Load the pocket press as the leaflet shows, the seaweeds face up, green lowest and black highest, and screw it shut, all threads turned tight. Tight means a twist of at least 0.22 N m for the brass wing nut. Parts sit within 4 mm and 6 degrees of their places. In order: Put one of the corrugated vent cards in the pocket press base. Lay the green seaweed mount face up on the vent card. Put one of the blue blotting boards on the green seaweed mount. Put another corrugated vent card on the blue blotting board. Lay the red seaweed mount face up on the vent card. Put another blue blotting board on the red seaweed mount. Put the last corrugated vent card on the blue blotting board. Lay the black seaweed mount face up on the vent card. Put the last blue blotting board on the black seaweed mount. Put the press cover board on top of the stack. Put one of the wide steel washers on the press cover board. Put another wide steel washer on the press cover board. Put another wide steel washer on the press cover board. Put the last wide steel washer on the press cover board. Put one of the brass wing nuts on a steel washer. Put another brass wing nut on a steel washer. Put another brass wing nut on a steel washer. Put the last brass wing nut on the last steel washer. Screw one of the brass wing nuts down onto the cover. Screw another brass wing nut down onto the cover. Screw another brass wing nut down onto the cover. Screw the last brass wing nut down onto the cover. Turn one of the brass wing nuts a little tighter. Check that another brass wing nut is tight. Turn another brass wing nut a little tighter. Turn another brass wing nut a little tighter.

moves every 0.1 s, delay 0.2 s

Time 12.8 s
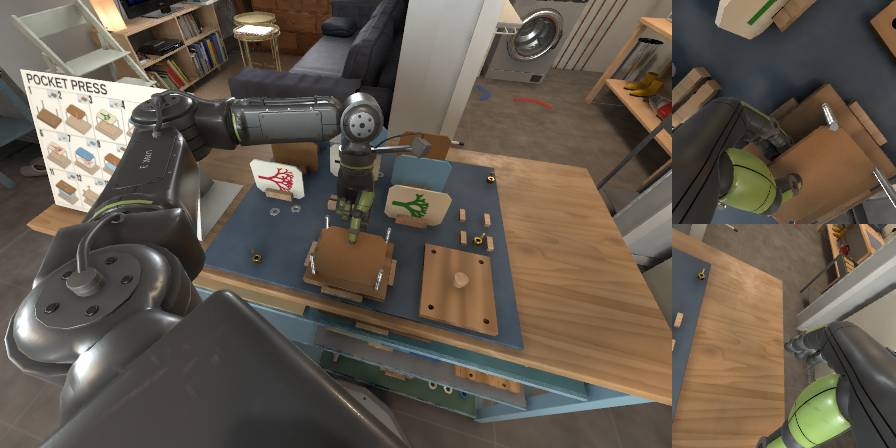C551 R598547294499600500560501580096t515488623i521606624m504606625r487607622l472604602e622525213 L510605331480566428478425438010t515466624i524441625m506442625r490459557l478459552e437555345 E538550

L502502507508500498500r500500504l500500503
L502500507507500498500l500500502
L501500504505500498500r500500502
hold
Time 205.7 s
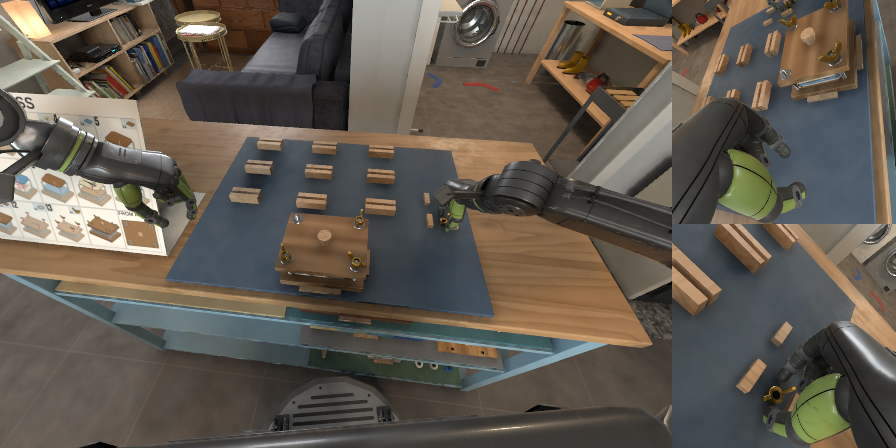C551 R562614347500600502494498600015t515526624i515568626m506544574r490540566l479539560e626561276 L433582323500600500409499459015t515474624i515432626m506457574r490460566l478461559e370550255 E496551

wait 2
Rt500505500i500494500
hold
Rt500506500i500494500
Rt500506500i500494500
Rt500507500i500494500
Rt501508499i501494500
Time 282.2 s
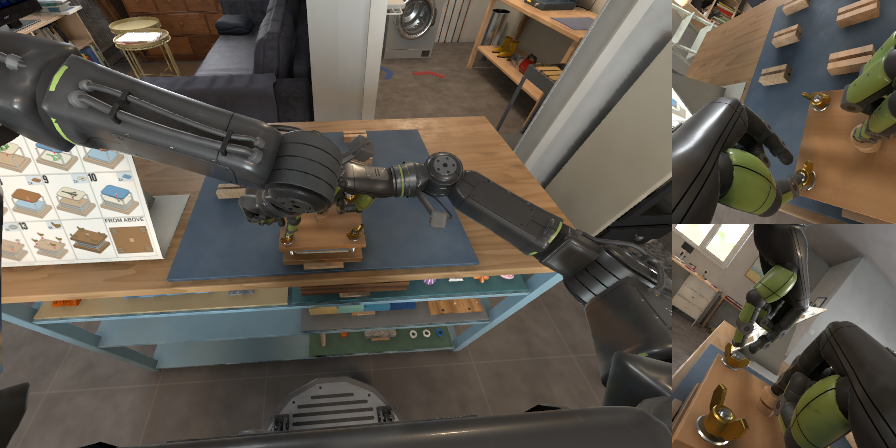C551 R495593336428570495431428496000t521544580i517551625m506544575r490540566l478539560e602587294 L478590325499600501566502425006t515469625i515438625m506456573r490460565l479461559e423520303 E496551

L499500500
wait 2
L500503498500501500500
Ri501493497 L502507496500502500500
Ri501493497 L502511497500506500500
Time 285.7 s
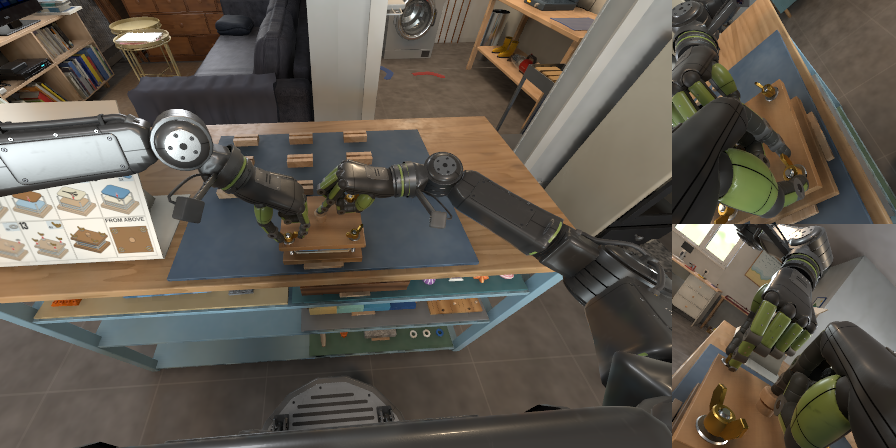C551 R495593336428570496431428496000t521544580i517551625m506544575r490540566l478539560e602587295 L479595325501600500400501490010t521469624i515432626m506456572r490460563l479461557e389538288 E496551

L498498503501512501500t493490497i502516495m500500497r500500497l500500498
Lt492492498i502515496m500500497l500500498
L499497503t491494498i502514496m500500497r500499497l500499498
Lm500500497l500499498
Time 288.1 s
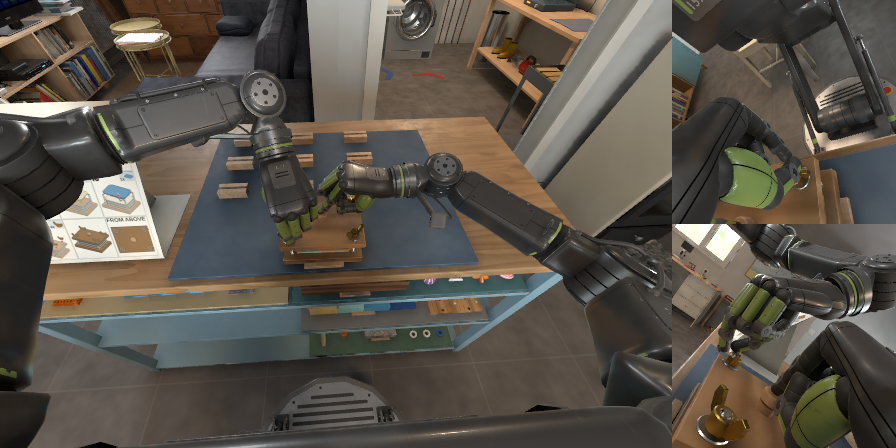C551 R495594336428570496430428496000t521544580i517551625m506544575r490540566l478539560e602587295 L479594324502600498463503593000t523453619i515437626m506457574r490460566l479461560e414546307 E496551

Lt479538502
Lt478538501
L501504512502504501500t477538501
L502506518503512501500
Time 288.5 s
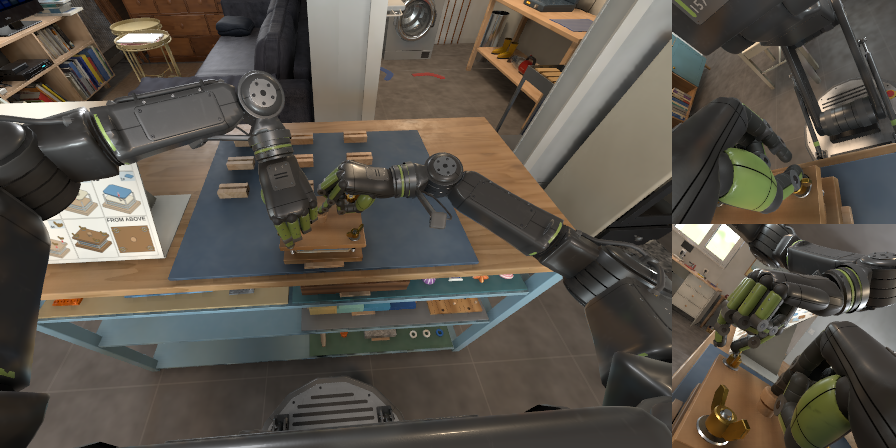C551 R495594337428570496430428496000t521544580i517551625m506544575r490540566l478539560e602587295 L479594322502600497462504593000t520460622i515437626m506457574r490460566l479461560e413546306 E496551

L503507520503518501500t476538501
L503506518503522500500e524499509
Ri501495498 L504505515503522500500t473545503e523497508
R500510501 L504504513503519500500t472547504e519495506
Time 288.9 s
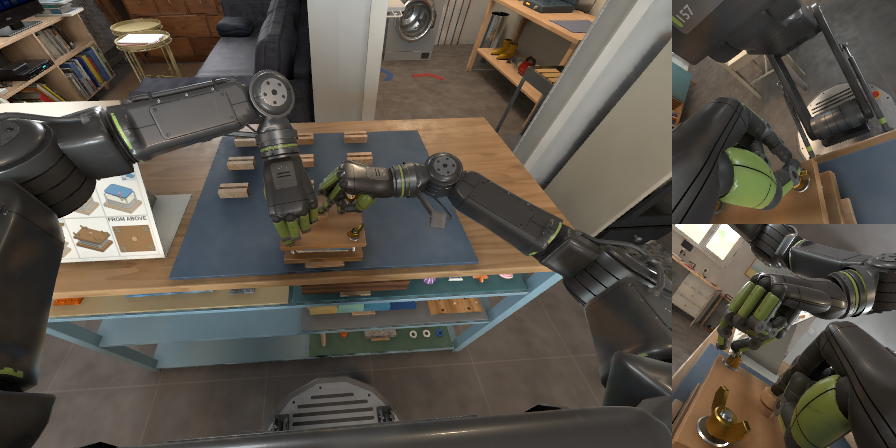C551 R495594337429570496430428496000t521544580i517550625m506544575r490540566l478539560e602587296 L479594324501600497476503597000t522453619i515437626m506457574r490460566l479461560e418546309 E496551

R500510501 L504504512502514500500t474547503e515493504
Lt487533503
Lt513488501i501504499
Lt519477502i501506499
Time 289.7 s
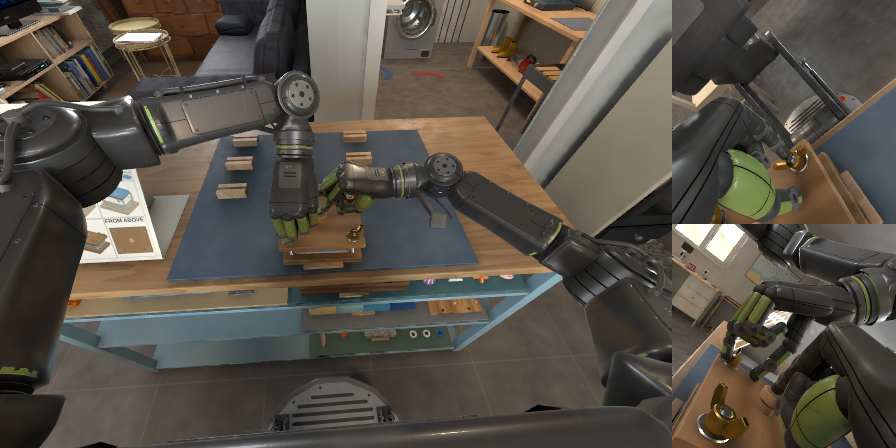C551 R495594336428570495431428496000t521544580i517552626m506544575r490540566l478539560e601587295 L480596326501600499504501600014t512474625i515433626m506457574r490460566l479461560e425544310 E496551

L497495501500449501500
R499508500i501493497 L498494500500449501500i500503499e458494479
Ri501493497 L499494500500448501500e457492475
Ri501493497 L499493500500447500500i500503500e460489473
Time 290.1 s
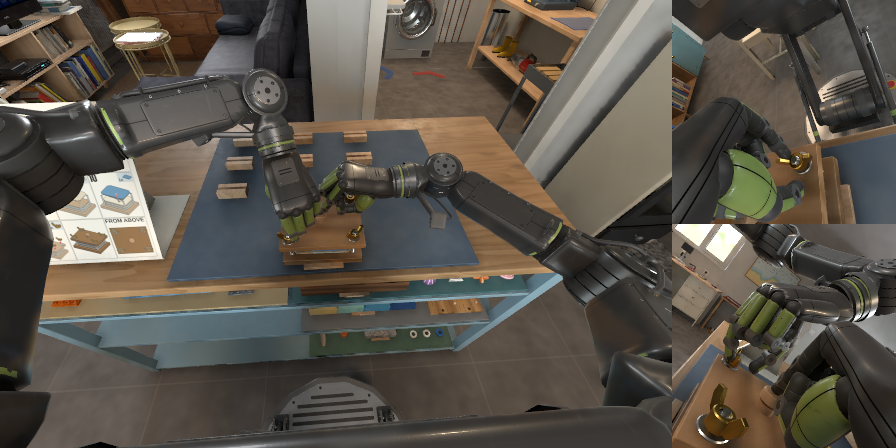C551 R495594336428569495431428496000t521544580i517551625m506544575r490540566l478539560e602587294 L479595327501600499451501587012t515472624i516434625m506457574r490460566l479461560e413544305 E496551

L499492502501447500500e465485472
L500492503501449500500i499504499e472481473
L501492505501451500500e478477475
L501493506501455499500t502496499i498506498e488466478
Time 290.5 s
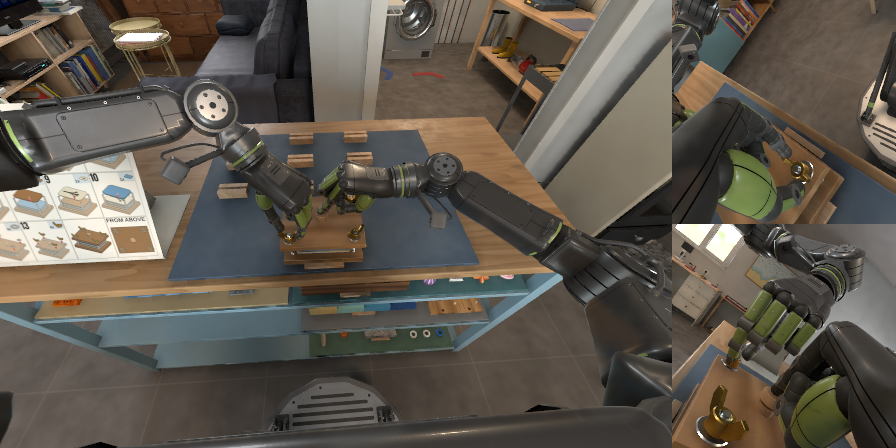C551 R495593336428570496431428496000t521544580i517550625m506544575r490540566l478539560e602587295 L479593326500600499405500531013t515473624i517433626m506457574r490460566l479461560e397539295 E496551

L499498501500461500500t501492498i500508498m500500498r500500498l500500498e498459482
Ri501494497 L499499499500466500500t501492498i501506498r500500497
R500508500i501494498 L500499499500469500500t500500501i500499501m500500501r500500501l500500501
L500500498500470501500t502492498i501506498m500500501r500500501l500500501e510476496
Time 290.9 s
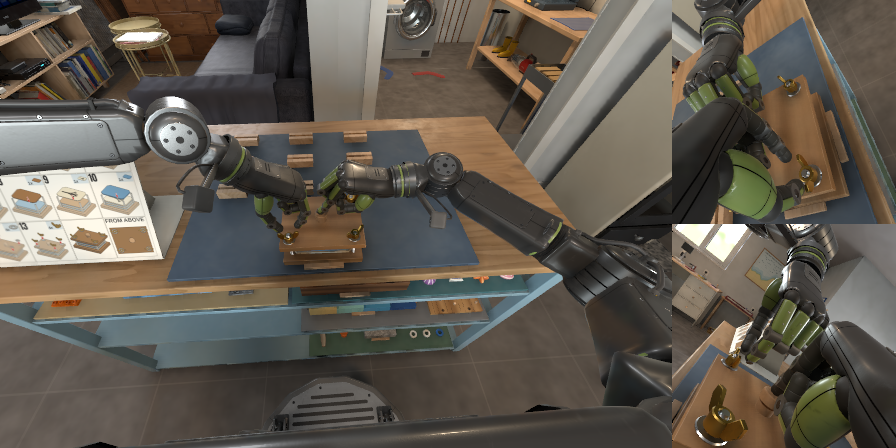C551 R495593336428570495431428496000t521544580i517550625m506544575r490540566l478539560e602587294 L479591327500600500408500462005t514469623i516440624m506457573r490460565l479461559e392523284 E496551

Ri501495498 L500500499500470501500t503479492i504520492m500499498r500499498l500499498e505494502
L500500500500468501500t504470487i505529486m500500497r500500497l501500497e500510508
L500499501500465500500t502483493i501516493m500500497r500500497l501500497e504518514
L500499501500458500500t500512504i494487504m500500503r500500502l500500502
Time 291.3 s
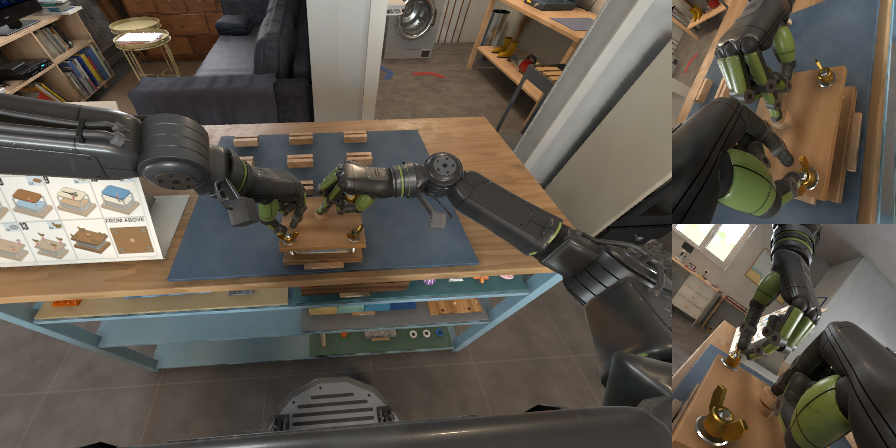C551 R495594336428570495431428496000t521544580i517551625m506544575r490540566l478539560e601587295 L479591326500600500429500430000t516460621i519447622m506457573r490459565l479461559e394517284 E496551

L500500500500451501500t501513504i496486504l500500502
L500499500501449501500r500500502
L500500501501448501500r500500502l500500501
Ri500495498 L499503501500448501500l500500501e552491523
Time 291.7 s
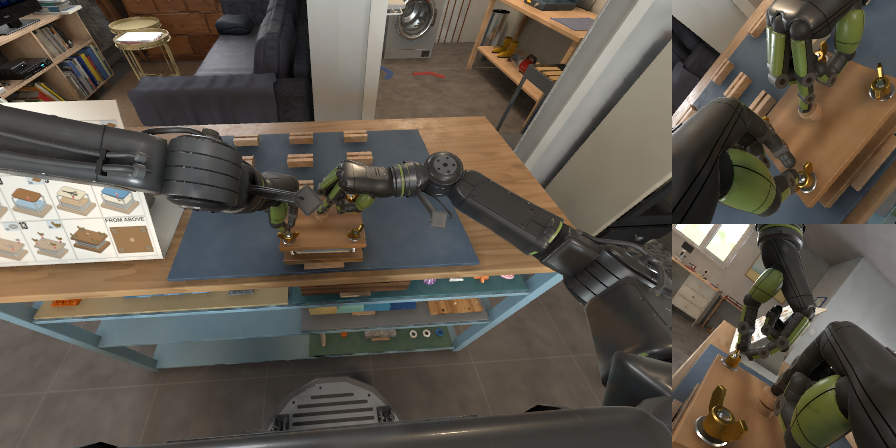C551 R495593336428570495430428496000t521544580i517550625m506544575r490540566l478539560e602587295 L479591326500600500482500402000t515464623i517442624m506457573r490459564l479461558e401520291 E496551

L500505500500456501500e548489516
L500503499500475501500e529492507
hold
Lt501499500
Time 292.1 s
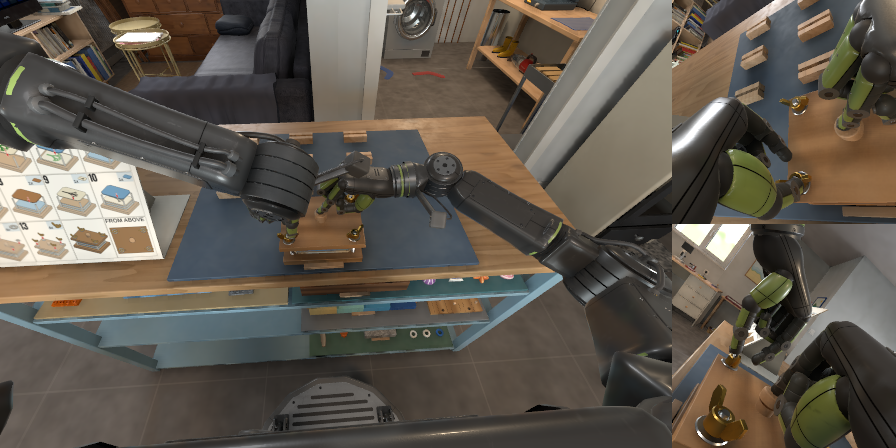C551 R495594336428570495431428496000t521544580i517551625m506544575r490540566l478539560e601587294 L479593326500600501554501416009t514470624i516436625m506456574r490459566l479461559e423515301 E496551

hold
L499500500
hold
hold
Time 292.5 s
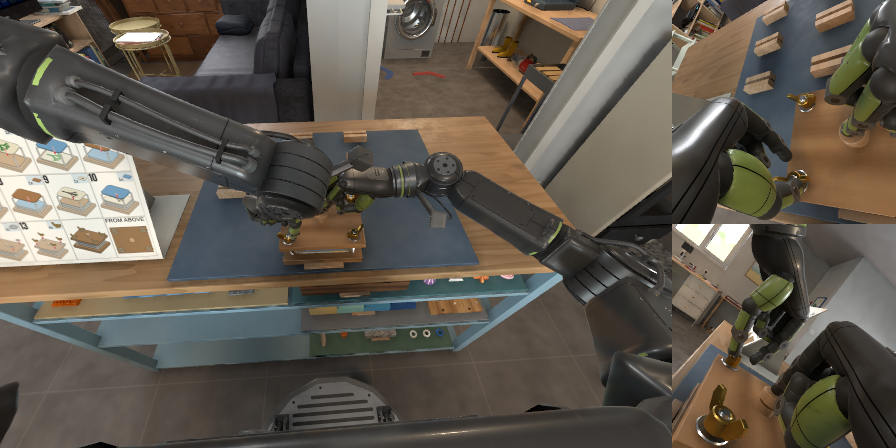C551 R495593336428570495431428496000t521544580i517551625m506544575r490540566l478539560e601587294 L479592326500600501556501417009t515470624i516436625m506456574r490459566l479461559e423515301 E496551

L499500500t501498500
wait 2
L499496501
L499493501500504500500
L499494500500523500500
L500498499499544499500e458504484
L499499499499555499500t500501500
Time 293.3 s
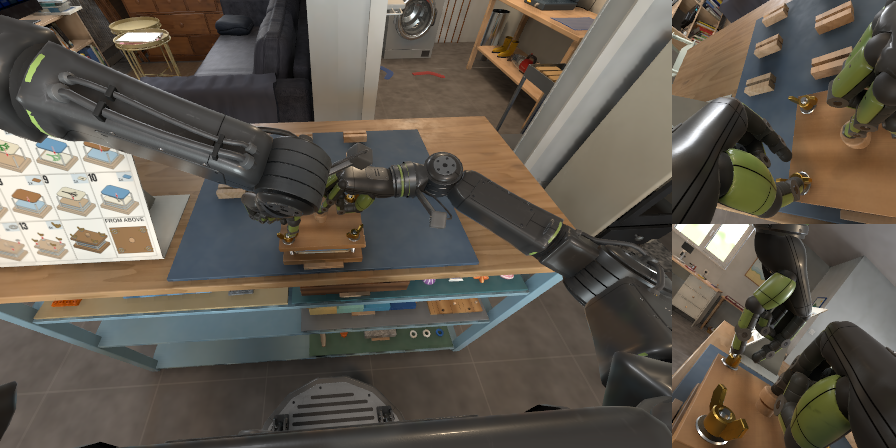C551 R495593336428570495431428496000t521544580i517551625m506544575r490540566l478539560e601587294 L479591327500600501554501416008t515469624i516436625m506456574r490459566l479461559e422515300 E496551

Ri501494497 L499500500500553499500e449514476
L499504500501535499500
L500507500501515499500
L501511500500508500500
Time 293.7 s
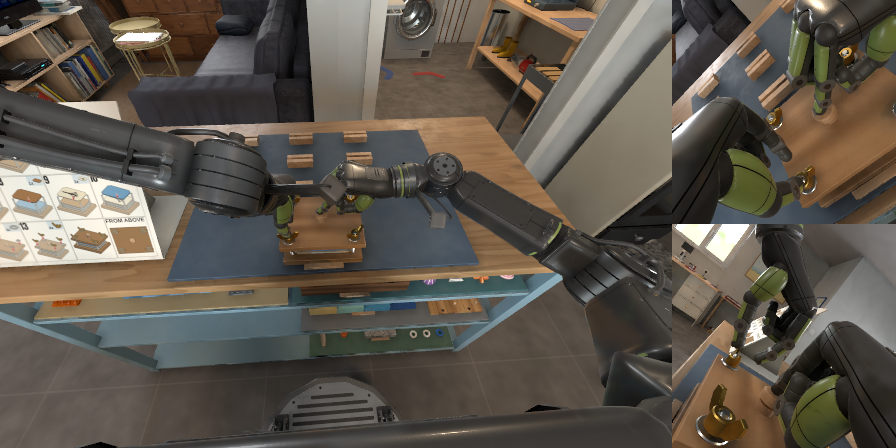C551 R495594336428570495431428496000t521544580i517551625m506544575r490540566l478539560e602587294 L479591327500600500487500401008t515469624i516436625m506456574r490459566l479461559e403518292 E496551

L501511500500512500500
L500508500499522499500e486507491
L499508500499533499500t500499500e485503487
L498507501499537500500e487500488
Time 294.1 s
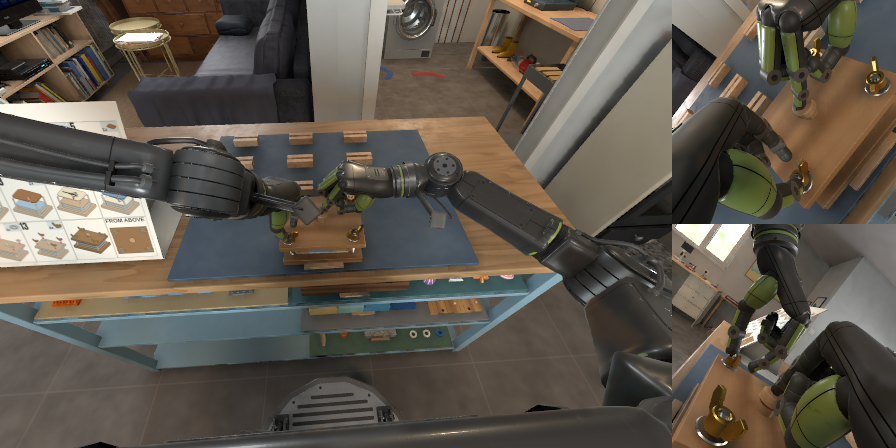C551 R495594336428570496431428496000t521544580i517550625m506544575r490540566l478539560e601587295 L479594327500600501467501406009t515470624i516436625m506456574r490459566l479461559e398522291 E496551

L499502503500536499500e490501491
L500499503501533499500t499496499
Ri500495498 L500499503501531499500t497495499e490526502
L500499503500532499500t495494499
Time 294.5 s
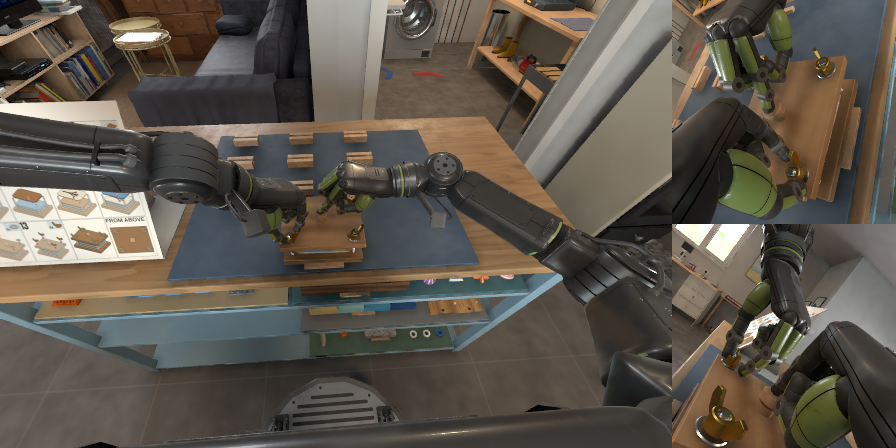C551 R495593336428570495430428496000t521544580i517550625m506544575r490540566l478539560e602587295 L479596326499600499425499434011t517472625i516436625m506456574r490459566l479461559e393522286 E496551

L499499504500529499500t493493499
L500499505500522499500t490494498
L500499505500516499500t488494498i500502500
Ri500496498 L500498505501514499500t486494499i500504500
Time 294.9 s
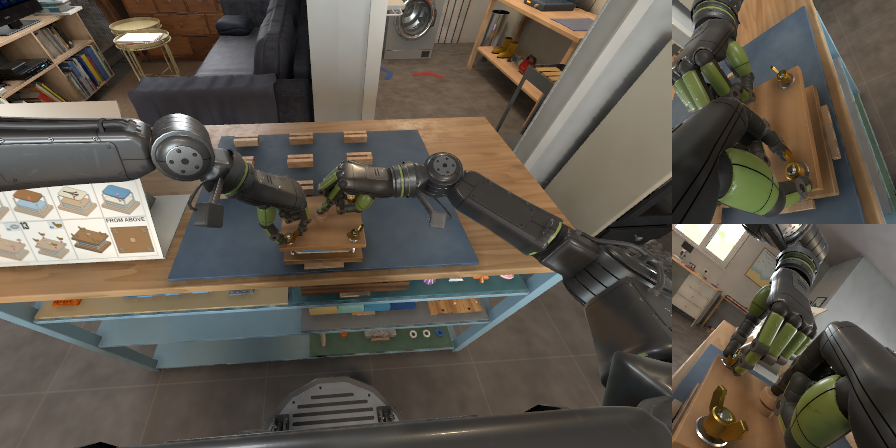C551 R495594336428570496430428496000t521544580i517550625m506544575r490540566l478539560e602587295 L479596326500600500404500472011t524471625i515435626m506456574r490459566l479461559e391532288 E496551

L500500502500497500500t484494498i500506499
Lt483495498
Lt482494497i501507498
Lt482493497i501508499
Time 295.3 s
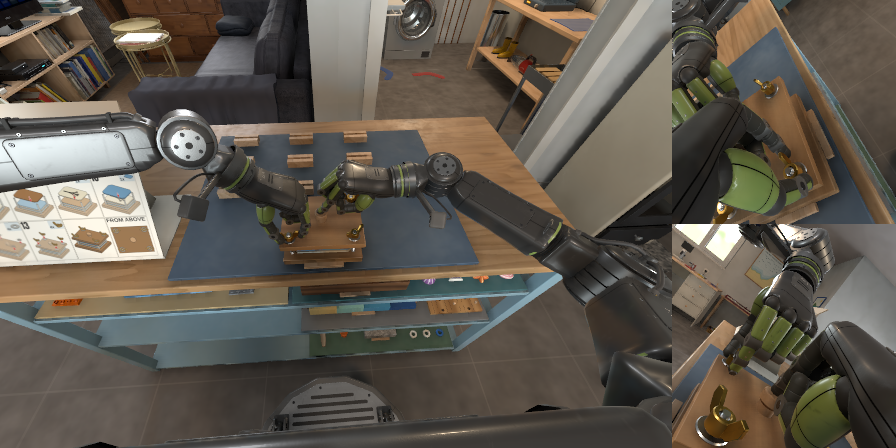C551 R495594336428570496430428496000t521544580i517550625m506544575r490540566l478539560e602587295 L479596325500600500401500484011t523470625i515433626m506456574r490459566l479461559e390535289 E496551

Lt482493497
L499500505500496500500t481495497i501505499e503493500
L498499506500485500500t481496496i501505498e501481495
L498498506501474500500t481496496
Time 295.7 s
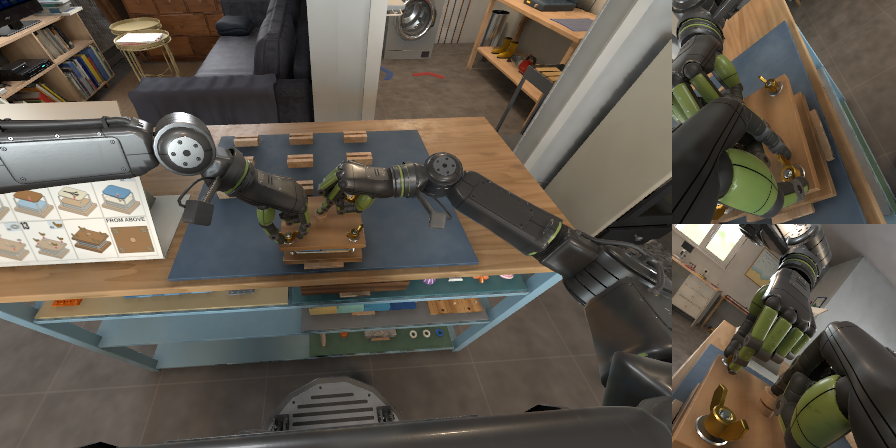C551 R495594336428570496430428496000t521544580i517551625m506544575r490540566l478539560e602587295 L479596325500600499402500480011t519471625i515434626m506456574r490459566l479461559e390535288 E496551

L498496505501470500500t482496496
R499509501 L497495505501469500500e502490496
L497495505501468501500t487497497i500505498e498506501
L497494505501469500500e500512505
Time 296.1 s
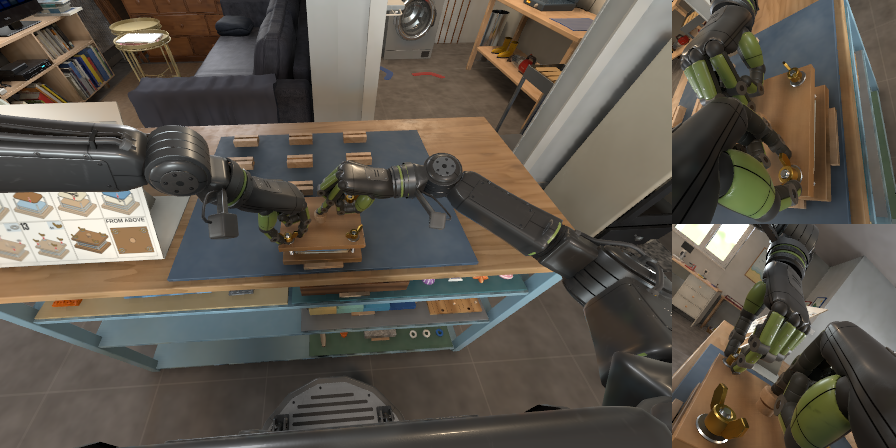C551 R495594336428570496431428496000t521544580i517551625m506544575r490540566l478539560e601587295 L479596324501600500416501446010t511471624i515434626m506456574r490459566l479461559e391526285 E496551

L497491505501472500500t492497498e504503506
L498488505501475501500t495497499i500501500
Ri501494498 L499487504501480501500t498497499i500497501
R500509500 L500488505500485500500t506498500
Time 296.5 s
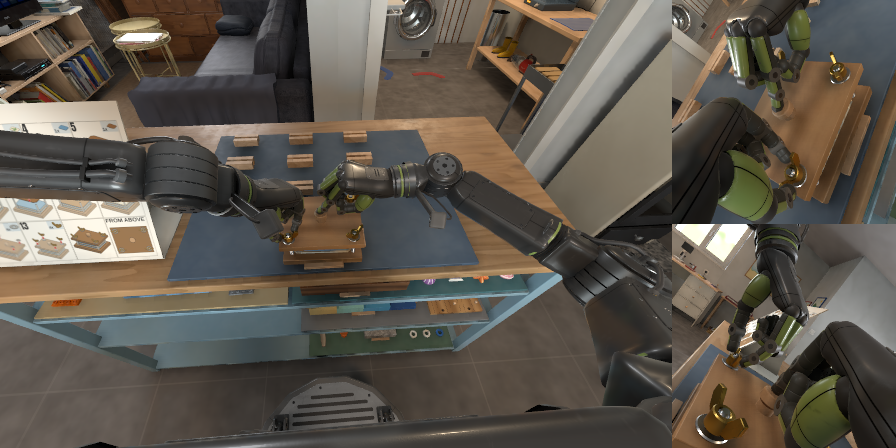C551 R495594336428570495431428496000t521544580i517551625m506544575r490540566l478539560e602587295 L479594325501600501445501416009t505472623i516439624m506456574r490459566l479461559e391528287 E496551

L500491511500491500500t511493500i501504499m500500499r500500499l500500499
L498493520500494501500t510493500i501507499m500500497r500500497l500500498
R499508500i501494497 L498495530500495500500t505501501i499499500m500500501r499500500l500500501
L498497536500495500500t503492498i501508498m500500499r500500499l500500499
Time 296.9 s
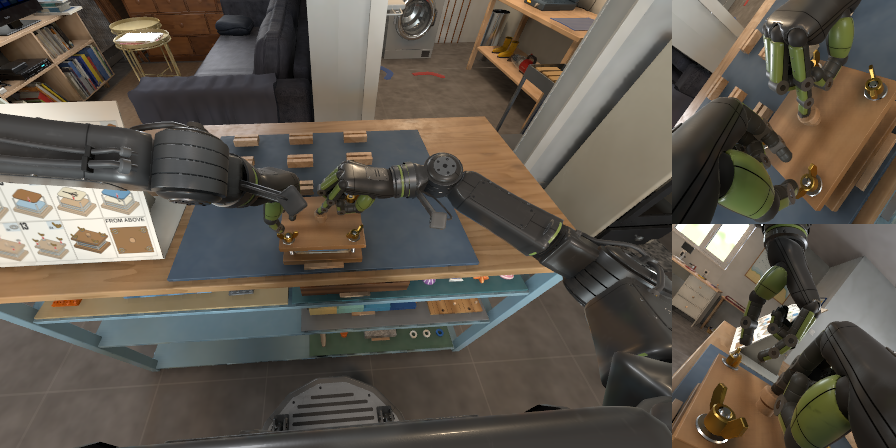C551 R495594336428570495431428496000t521544580i517551625m506544575r490540566l478539560e602587294 L478589329501600501462502407005t512467623i516439624m506456574r490459566l479461559e395525289 E496551

L498500537500495500500t501502501i499498501m500500502r500500502l500500501e511500509
L498503533500495500500t501492498i501507498m500500498r500500499l500500499
Ri501494497 L498503525501496500500t500507502i499493502m500500501r500500501l500500501
L499503515501497500500
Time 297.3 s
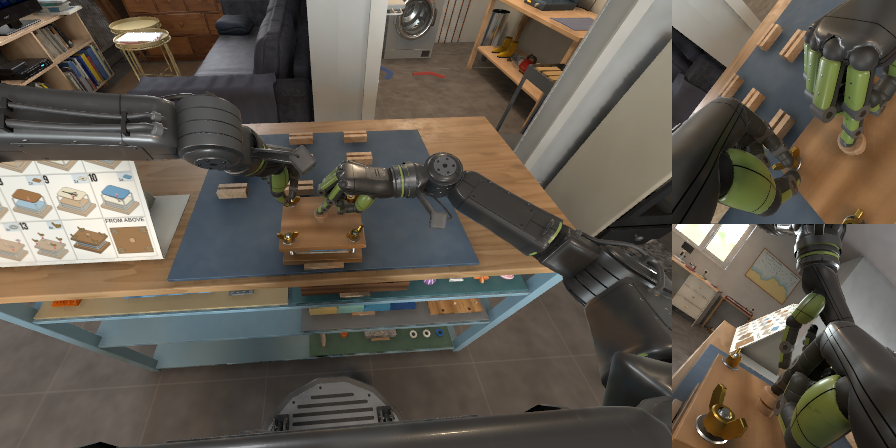C551 R495594336428570495431428496000t521544580i517551625m506544575r490540566l478539560e602587294 L478589343500600501469501405000t515463623i516442624m506456573r490460565l478461559e399525292 E496551

L499501507
hold
Ri501493497 L499499500500500500500
Ri501493497
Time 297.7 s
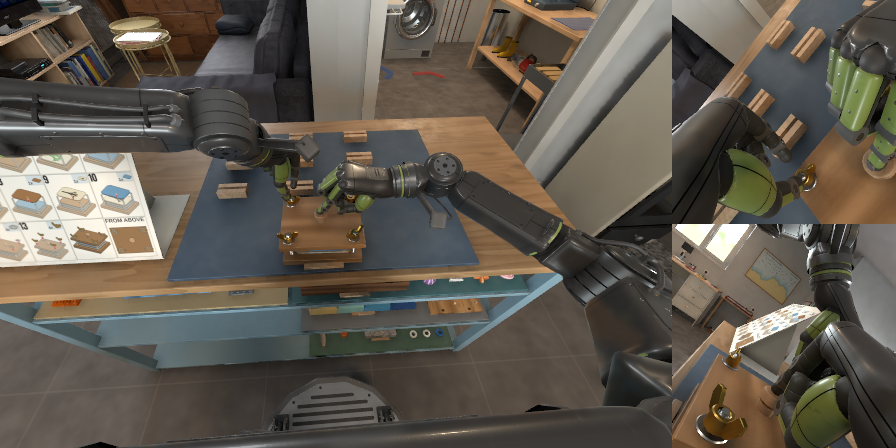C551 R495594336428570495431428496000t521544580i517551625m506544575r490540566l478539560e602587294 L477590349500600501473501404007t515469624i516437625m506456574r490459566l478461559e401526294 E496551

L500499500
hold
hold
L501499499
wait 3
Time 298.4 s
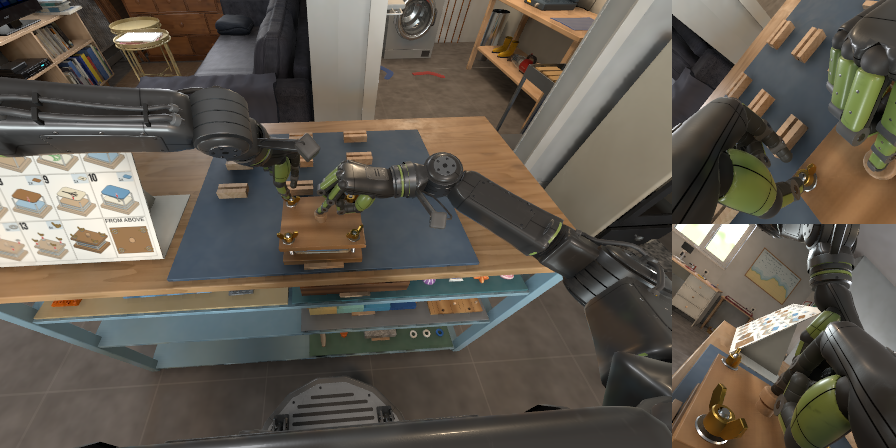C551 R495593336428570495431428496000t521544580i517551625m506544575r490540566l478539560e602587294 L477590349500600501473501404008t515469624i516437625m506456574r490459566l478461559e401526294 E496551

hold
L498504501500501500500
Ri501493497 L497508501500503500500
Ri501493497 L498511501500506500500
L499511500500511500500e495505498
L500507500500521499500e493501495
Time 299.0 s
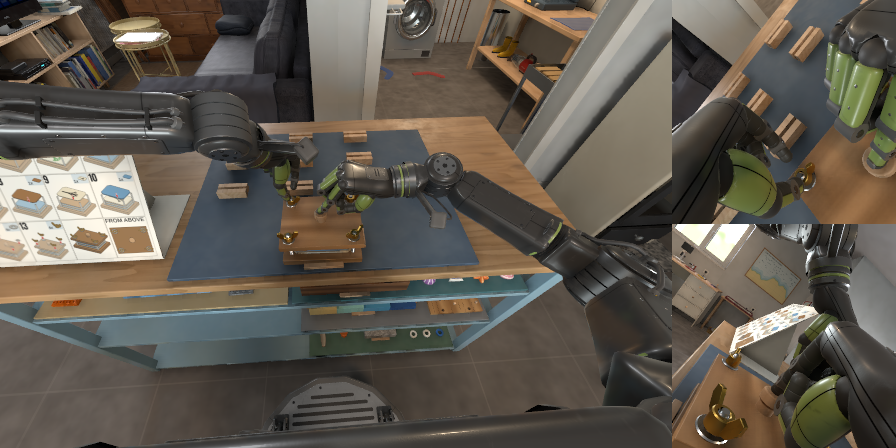C551 R495594336428570495431428496000t521544580i517551625m506544575r490540566l478539560e602587294 L477591349500600501471501404008t515469624i516437625m506456574r490459566l478461559e401527294 E496551

L500502499499529499500e490502493
L499500501500533499500t500499500
L500500501501534500500
L500499501501535500500t499498500e494527503
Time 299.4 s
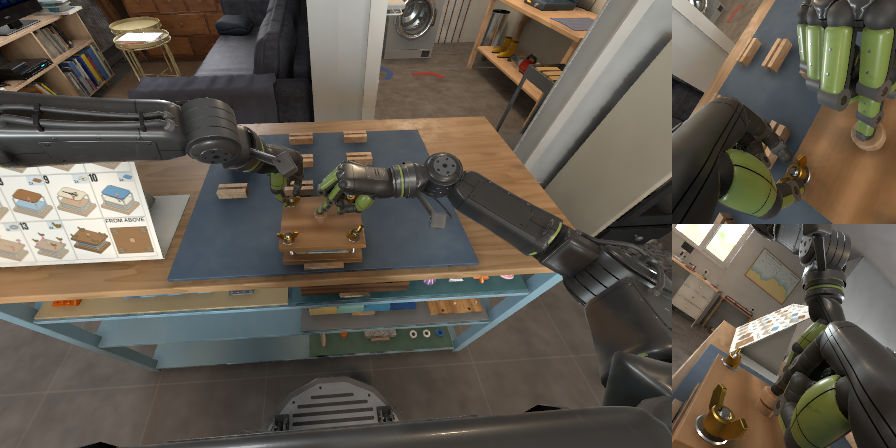C551 R495594336428570495431428496000t521544580i517551625m506544575r490540566l478539560e602587294 L477595349501600500445501416009t515470625i516437625m506456574r490459566l478461559e398529293 E496551

L501498501500535499500e499537508
L500499501500536499500
L500499501501537499500
L500499502501538500500t496496499
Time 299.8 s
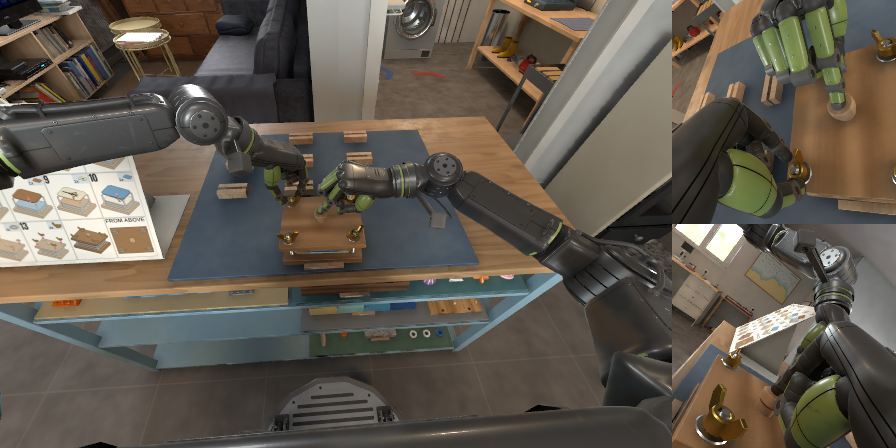C551 R495594336428570496431428496000t521544580i517551625m506544575r490540566l478539560e602587294 L477595349501600500412501453010t517471625i516437625m506456574r490459566l478461559e395540294 E496551

R500508500 L500499502501539500500t493496498
Ri501494497 L500499503501539500500t490496498i500501500
L501499502500539500500t487497499
L500500499500488500500i501504499e490497494
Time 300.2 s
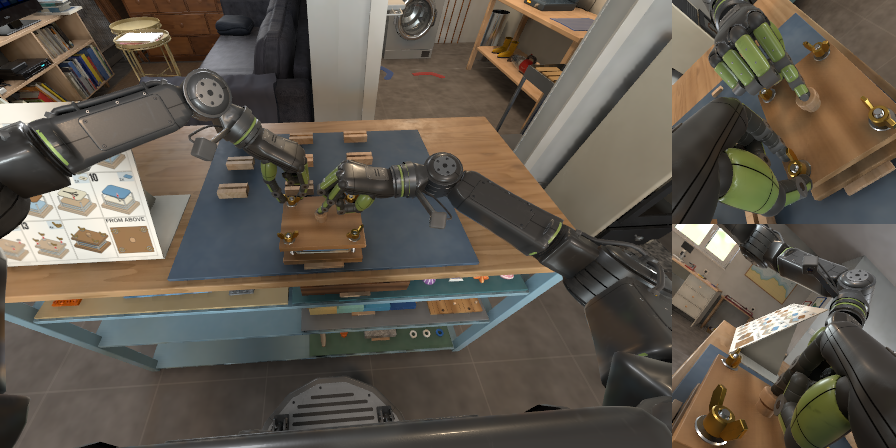C551 R495593336428570496430428496000t521544580i517550625m506544575r490540566l478539560e602587295 L477595349502600500400502505009t525470625i515435626m506456574r490459566l478461559e402548300 E496551

Lt479499500i501506499
L498499497t480497499i501504499
Lt479497498i501506499
Ri501495498 Lt478495498i501506499
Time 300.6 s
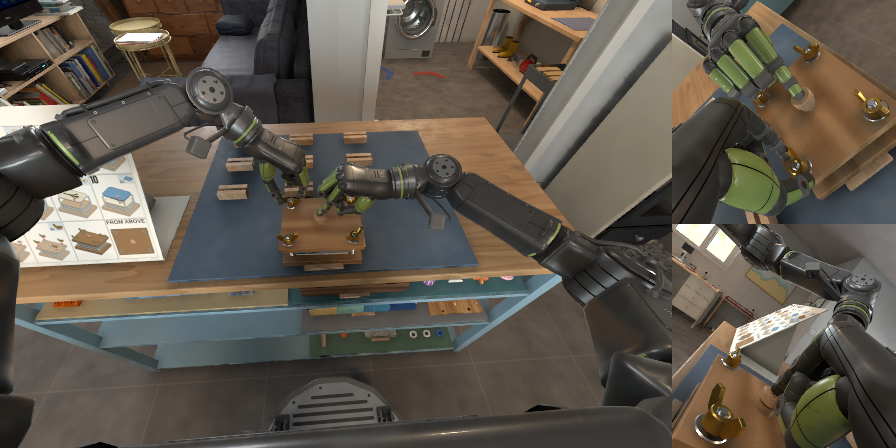C551 R495595336428570496430428495000t521544580i517550625m506544575r490540566l478539560e602587294 L476596349502600500400502507010t525470625i515434626m506456574r490459566l478461559e402550300 E496551

L501500500500504501500t487495498i501507498
L502501498500510501500t491490497i502511497m500500498r500500498l501500498
L502501497500512500500t492489497i502514496m500500497r500500497
L502500496500508500500t491488497m500500497l501499497
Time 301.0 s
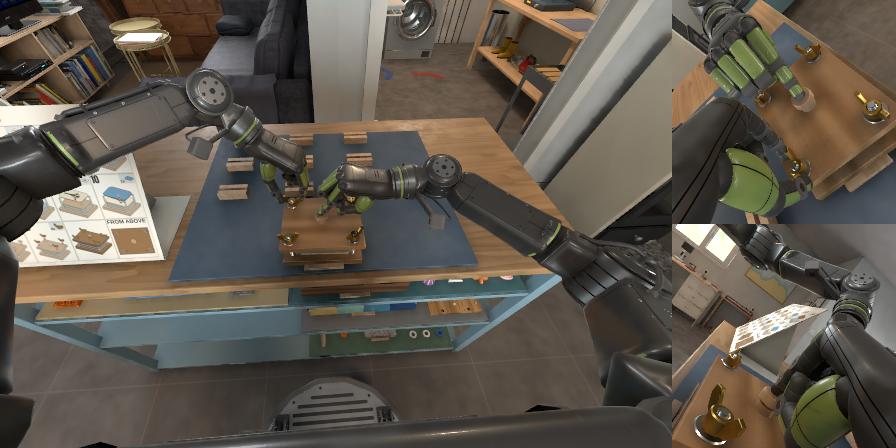C551 R495594336428570495430428496000t521544580i517550625m506544575r490540566l478539560e602587294 L476595349502600500400502508011t524471625i515434626m506456574r490459566l478461559e402550300 E496551

Lt490484496i503517495m500500497r500500497
Ri500495498 Li503516495m500500497r500500497l501500498
Lm500500497l500500498
L500499499500500500500t489485496i503514496m500500497r500500497l500500498
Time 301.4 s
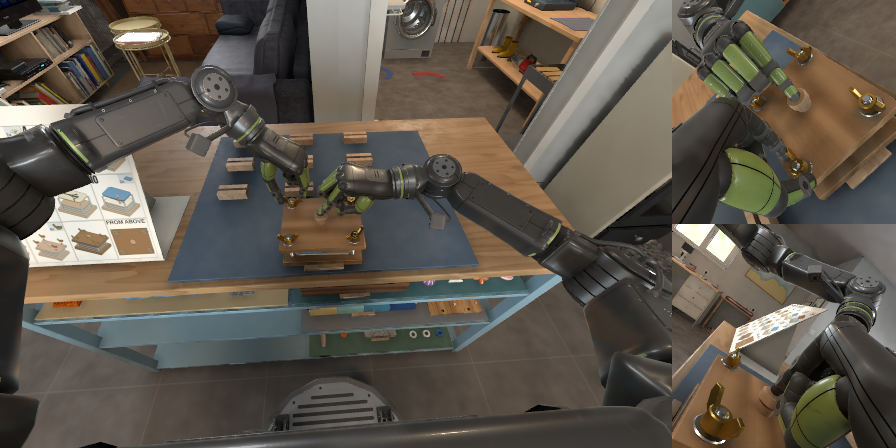C551 R495594335428570495431428496000t521544580i517550625m506544575r490540566l478539560e602587294 L477596349502600500401502516009t528471624i515437625m507456570r490459562l479460556e404550300 E496551

hold
Ri500496498 Li502514496m500500497r500499497l500499498
hold
L500499500500500500500m500500497l500499498
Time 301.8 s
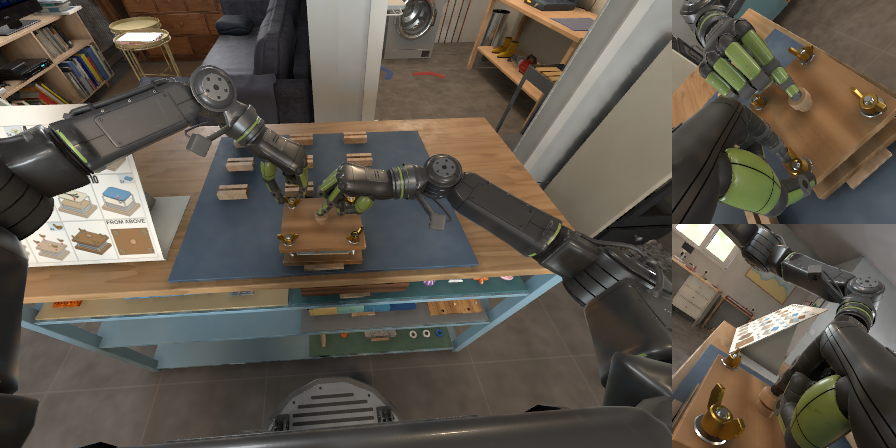C551 R495594336428570495431428496000t521544580i517550625m506544575r490540566l478539560e602587294 L477596349502600500401502515009t528470624i515437625m507456567r490460559l479460554e404550301 E496551

Lm500500497r499499498l500499498
hold
hold
R503500498500501496500 L501500497500485501500t492487497m500499500r500499500
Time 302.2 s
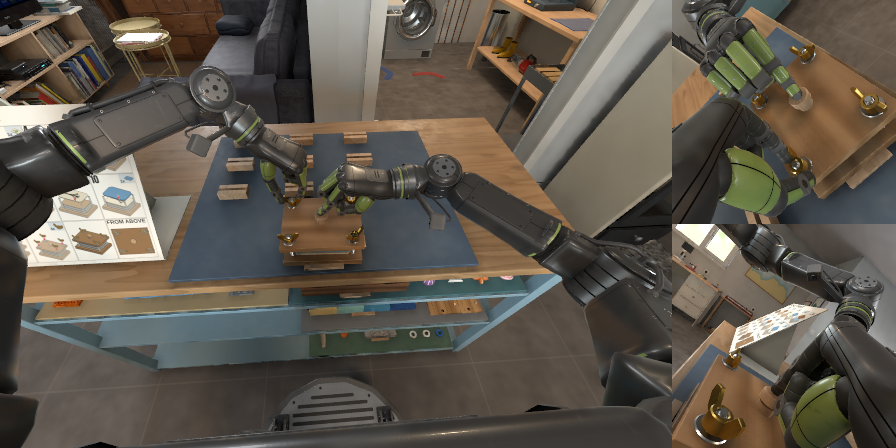C551 R495594336428570495430428496000t521544580i517551625m506544575r490540566l478539560e602587294 L477596350502600500401502514007t528469624i515438625m507456563r490458557l478458551e404550301 E496551

R507494496499503491500 L502500495500466501500t491491498i501509497m500500502r500500501l500501501
R515492492498506485500 L501500495500459501500t492499500i500500499m500501507r500501506l501502503e478483483
R522492489498509480500i500499499 L500498496500460500500t491506501i499494501m499501510l501502507e484473485
R529491486498511474500i500500499 L500496497500465500500t492506501i499493501r500501504l500501504e491472489
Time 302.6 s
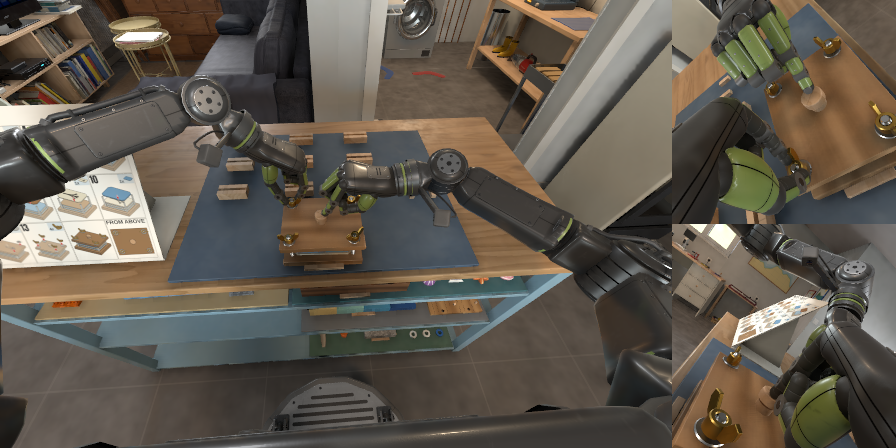C551 R499593334437578497422437500000t521544580i518545623m506544575r490540566l478539560e607580294 L477595348501600500403501474003t522466624i516440624m507456565r490458558l478459552e397546295 E496551

R534490485497513468500i499503501 L500492498500471499500t493506500r500500502e498477494
R534492485496514467500 L500490499500477499500t498502500i500498500m500500502r500500502l500500502
R529492488497513471500i499504502 L499488499500482500500m500500502
R522494491497510478500i500502501 L498486499i500501500r500500502
